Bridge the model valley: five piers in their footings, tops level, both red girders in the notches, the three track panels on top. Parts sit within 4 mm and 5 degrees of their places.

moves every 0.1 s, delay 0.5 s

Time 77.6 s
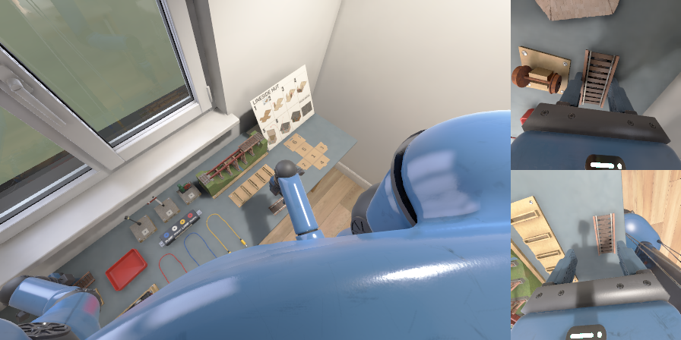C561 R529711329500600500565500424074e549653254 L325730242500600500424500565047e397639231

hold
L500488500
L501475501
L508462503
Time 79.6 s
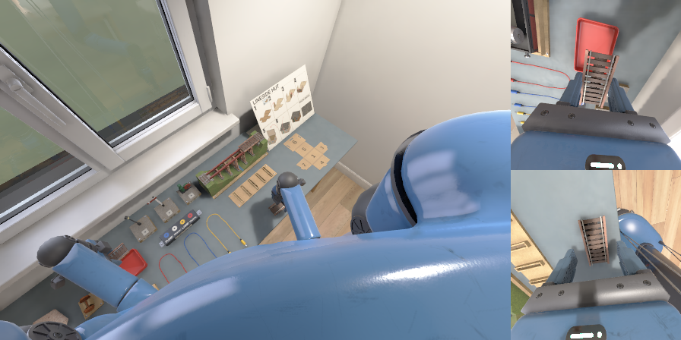C561 R531721326500600500564500423074e550652249 L373698266500600500426500567047e440653227

L540499539
L540499539501501499500
L539499539
L538499541
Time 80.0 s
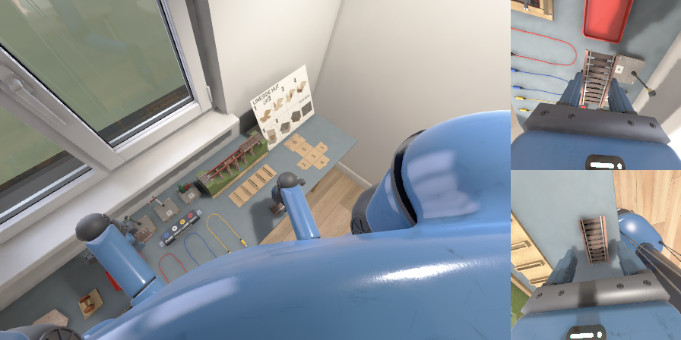C561 R531721326500600500564500423074e550652249 L392696281499600500427500568047e445654224

L538499542500501499500
L537500542
L536500542
L536499543
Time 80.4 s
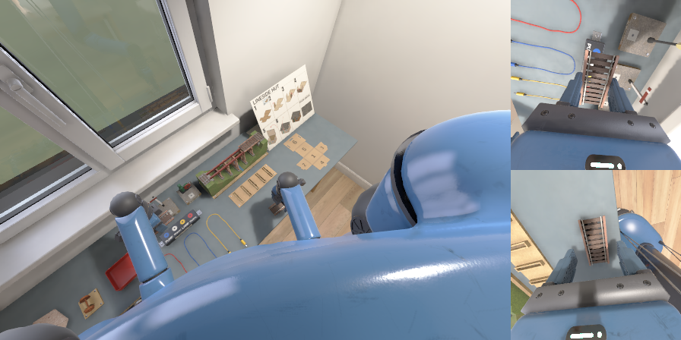C561 R531721326500600500564500423074e550652249 L409695298499600500428499569047e444653227

L535499544501501500500
L533499544
L532500545500501500500
L529500547500501499500
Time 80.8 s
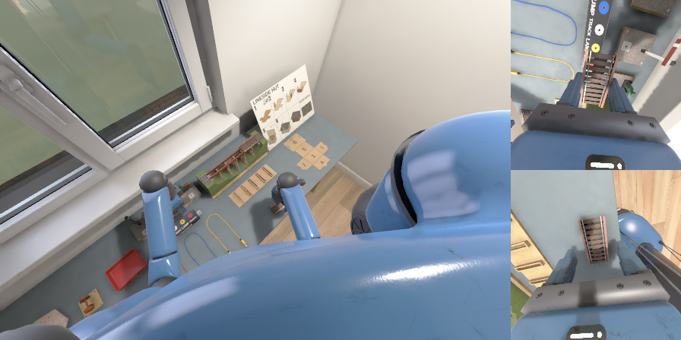C561 R531721326500600500564500423074e550652249 L425695315500600500428500570047e442652237

L527501548
L526502547501501500500
L525504544
L518507532
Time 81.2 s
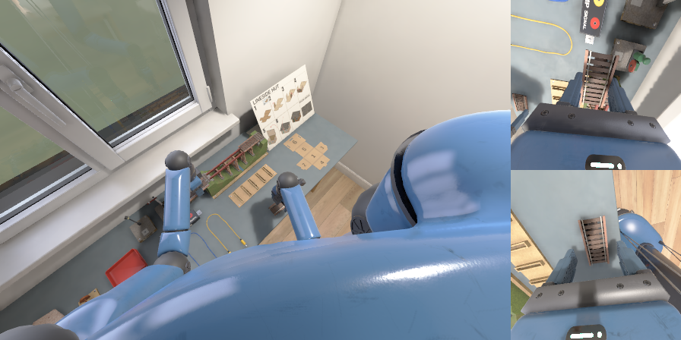C561 R531721326500600500564500423074e550652249 L440695334499600500429499570047e444649253

L510509518
L504506507
hold
L499500500
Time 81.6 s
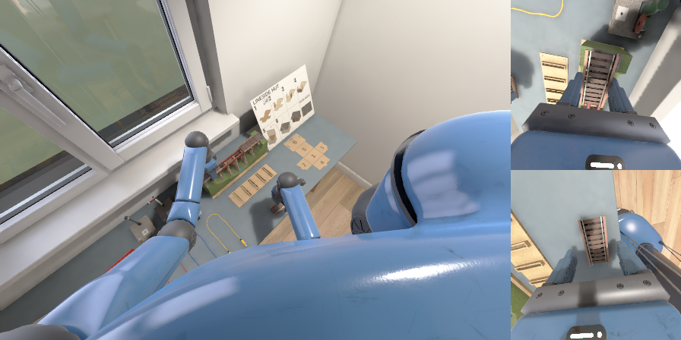C561 R531721325500600500564500423074e550652248 L452696354500600500430500571047e448640272

hold
R500500500 L500500500
hold
L500502499
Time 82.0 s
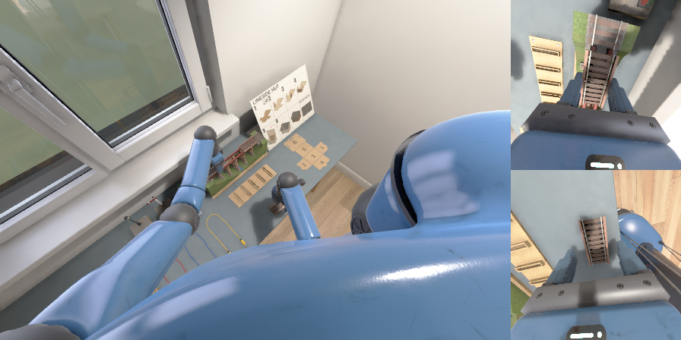C561 R531721325500600500564500423074e550652248 L456699361500600500430499571047e450633282

L499504499
L499505498
L498505498
L498505498
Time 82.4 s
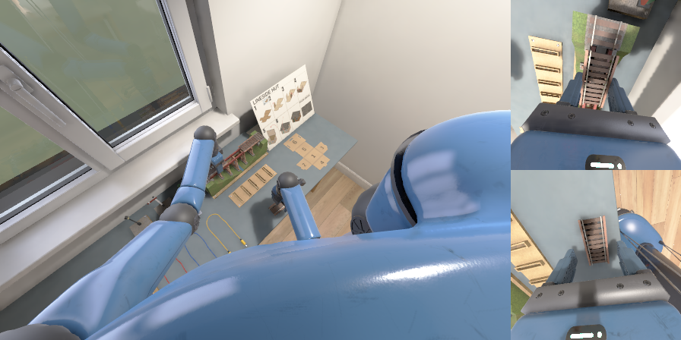C561 R531721326500600500564500423074e550652248 L456699362500600501430499571047e450633282

L498503499
hold
hold
L500498500
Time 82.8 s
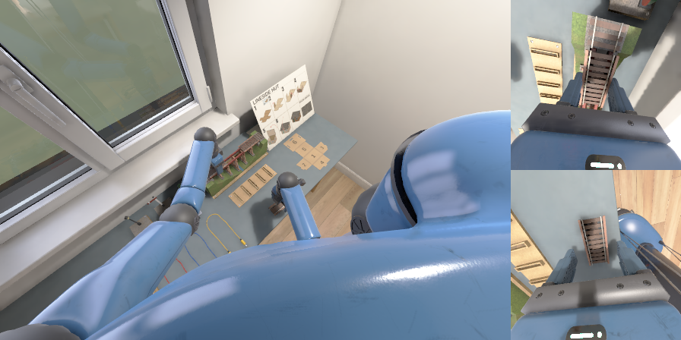C561 R531721326500600500564500423074e550652249 L455701361500600500430499572047e450633282

L502495501
L502493502
L503493502
L502495501
hold
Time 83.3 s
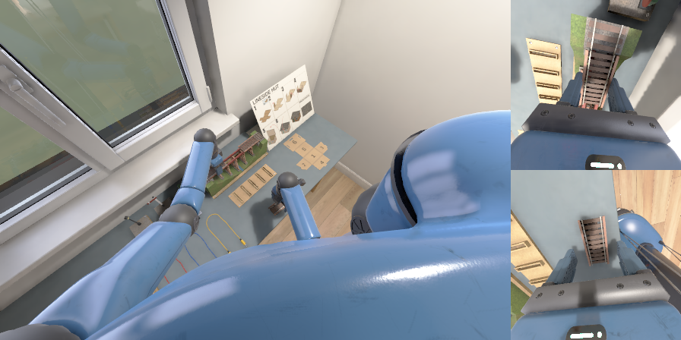C561 R530721326500600500564500423074e550652249 L455702361499600500430499571047e449633281

hold
hold
L499501500
L499503500
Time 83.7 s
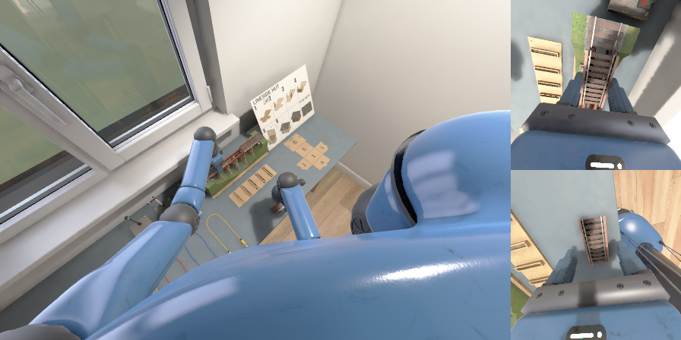C561 R531721325500600500564500423074e550652248 L456700361500600501430499571047e450633282

L499505499500501500500
L499505498
L498505498
L498504498
L499502498
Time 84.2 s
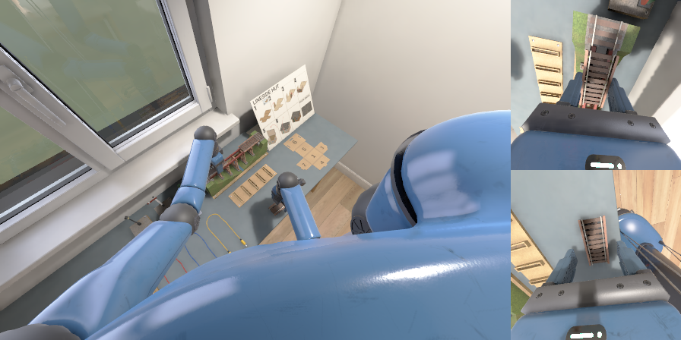C561 R531721326500600500564500423074e550652248 L456699361500600500430499572047e450633282

L499501499
hold
hold
L499500499500500500511
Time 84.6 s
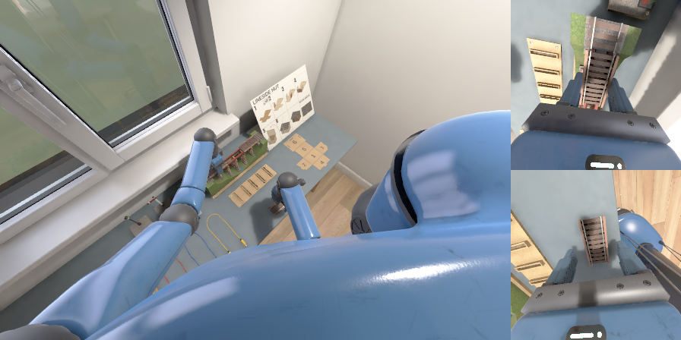C561 R531721325500600500564500423074e550652248 L455702361500600500431499572047e450633282

hold
hold
hold
hold
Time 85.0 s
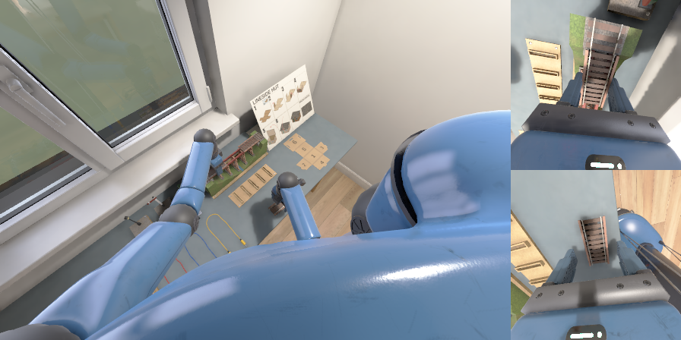C561 R530721325500600500564500423074e550652248 L455702361500600501431499572047e449633281

hold
hold
hold
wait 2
L501499500
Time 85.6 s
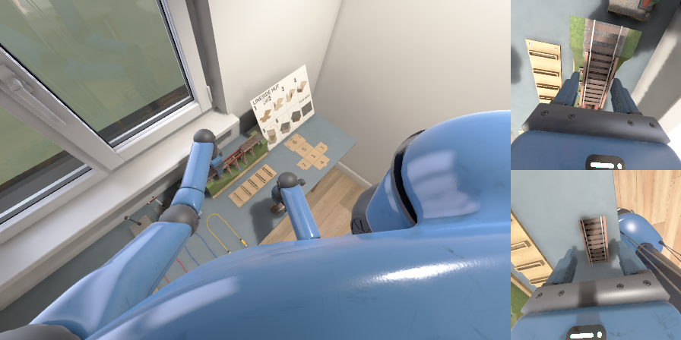C561 R531721326500600500564500423074e550652248 L455702361500600500431500572058e450633281

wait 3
R500510500500501500488 L498489498
R500519500500502500500 L493478495
R500520499500502500500 L481474486
R500516499500501500470 L470475477
R499509500 L464477473
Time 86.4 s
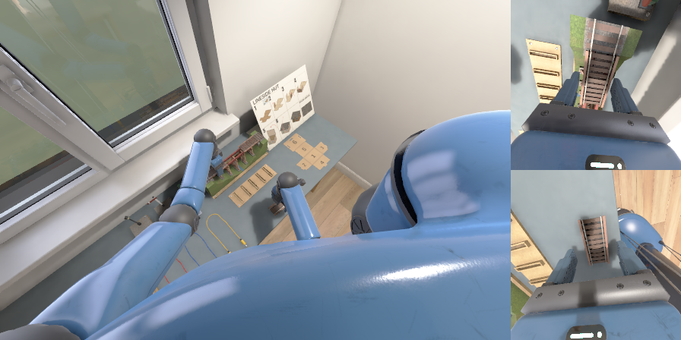C561 R531721326500600500564500423074e550652249 L455702361500600501431499572058e450633281

R499503500 L462479472
L463481472
L465482474
L473487480
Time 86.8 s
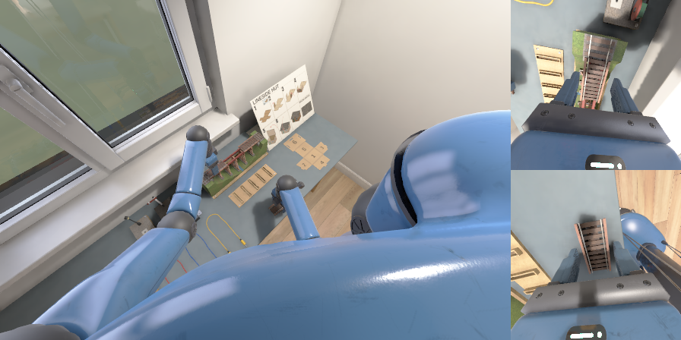C561 R530729325500600500562500421056e549653249 L449693356500600501431499572058e448636277

L482492488
L491496494
hold
hold
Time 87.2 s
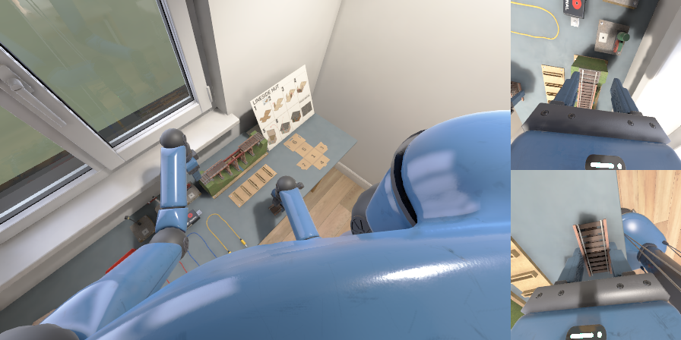C561 R531730326500600500562500421047e550653251 L434684345500600501431499572058e442642268

hold
hold
R500491500
R499479501
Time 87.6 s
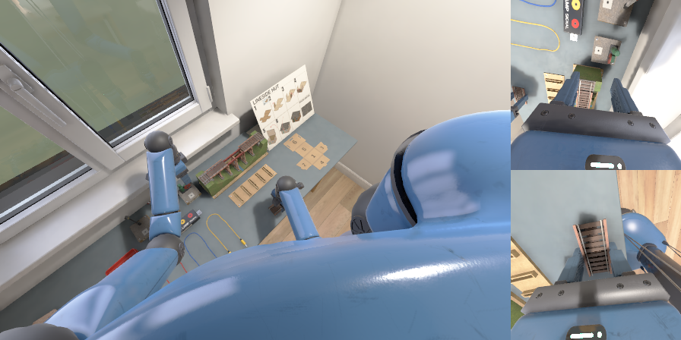C561 R531730326500600500562500421047e550653251 L427681340500600501431499572058e439644264

R495465504500499500500
R490457508499498501500
R483457515
R476462522499498501500
R471469527498498501500
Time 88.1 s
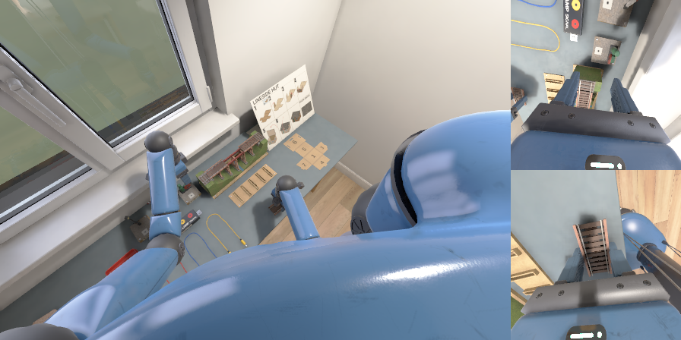C561 R530727326500600500562500421047e550653250 L427681340500600500431500572058e439644264

R468475531498498501500
R466481532
R465485533500499501500
R464489533500499501500
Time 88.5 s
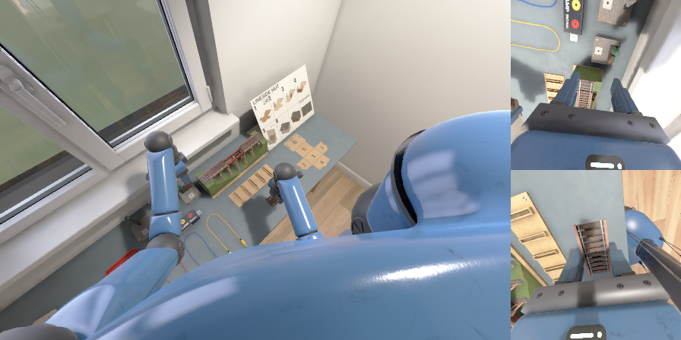C561 R525709331499600500563500423047e549653253 L427681340500600501431499572058e439644264

R464491534500499501500
R463493534500499501500
R463494535500499501500
R463494535500499501500
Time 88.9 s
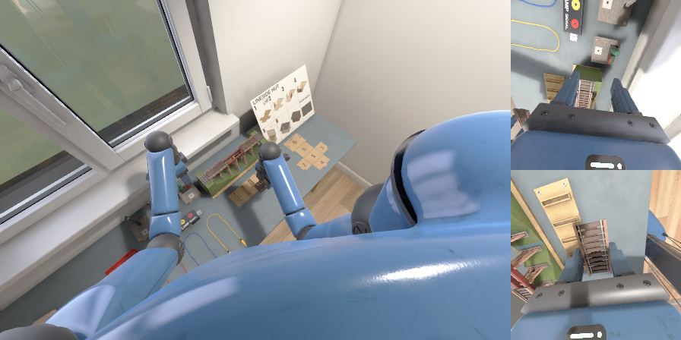C561 R511699344498600497565499424047e543653270 L427681340500600500431500572058e439644264

R464495535500499501500
R465498533500498501500
R467502531500498501500
R477506522500498501500
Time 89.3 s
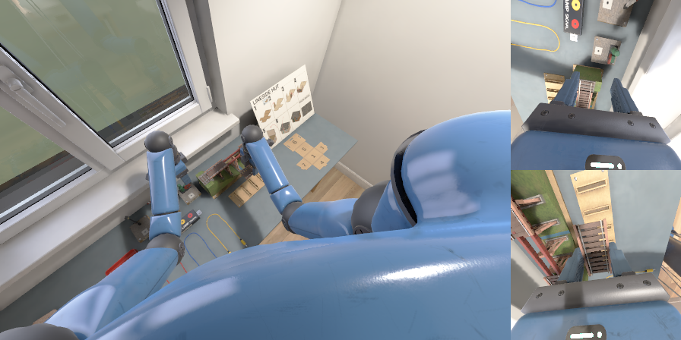C561 R495696359497600497566499425047e534649288 L427681340500600501431499572058e439644264

R488509511
R496507504
R499502501500500501500
hold
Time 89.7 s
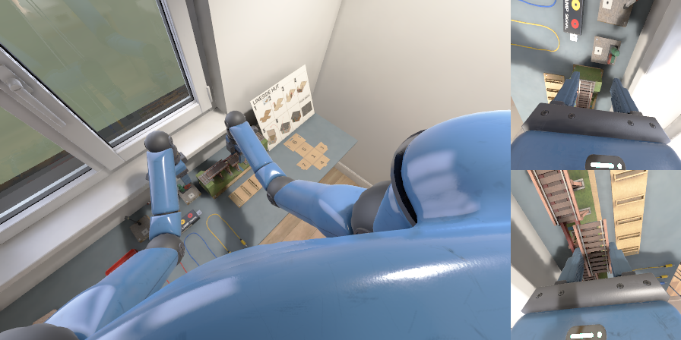C561 R479695374497600496568499427047e522639305 L427681340500600501431499572058e439644264

R501500499
hold
R500503500
R501505500
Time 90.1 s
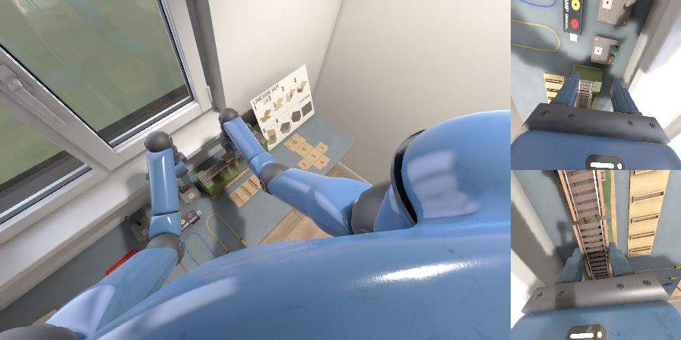C561 R474698379496600495569500428047e517632313 L427681340500600500431500572058e439644264

R501505500
R501505500
R501504500
R501502501501500500500
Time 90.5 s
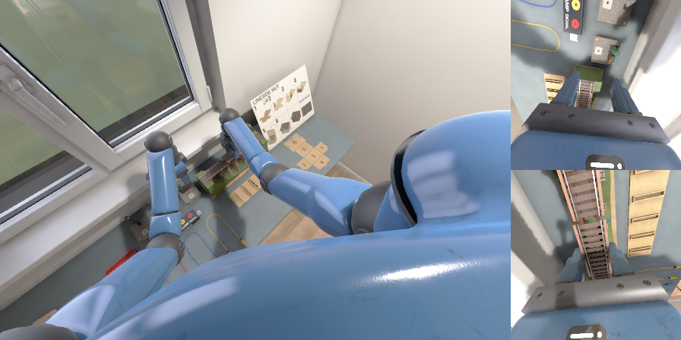C561 R474698379495600495569500428047e517632313 L427681340500600500431500572058e439644264

R501502501502499498500
R500503500504499496500
R499503499504500496500
R500501499
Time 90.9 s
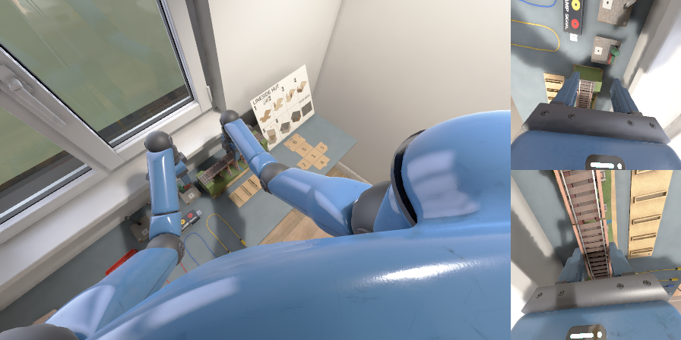C561 R474700379495600495569500428047e517632313 L427681340500600500431500572058e439644264

hold
hold
hold
R500500500500500500511
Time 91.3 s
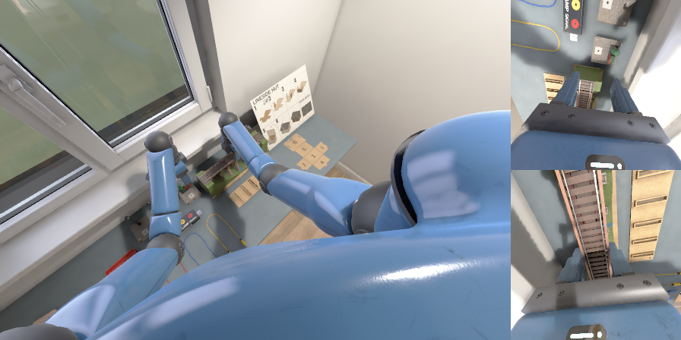C561 R474702379499600499570500428047e516632312 L427681340500600500431500572058e439644264

hold
hold
hold
hold
hold
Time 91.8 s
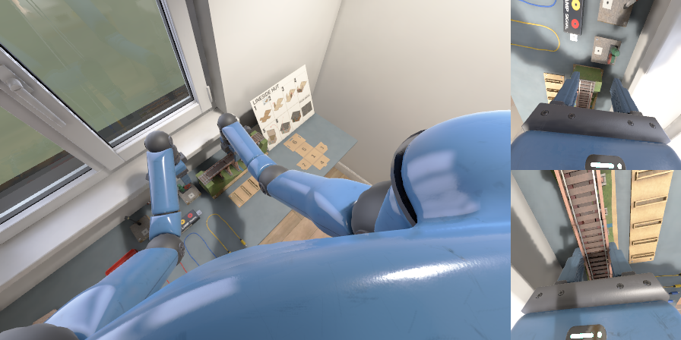C561 R474702379500600500570500428047e516633312 L427681340500600500431500572058e439644264

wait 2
R501488497
R504476493
R511470482
R518470471
R522470465
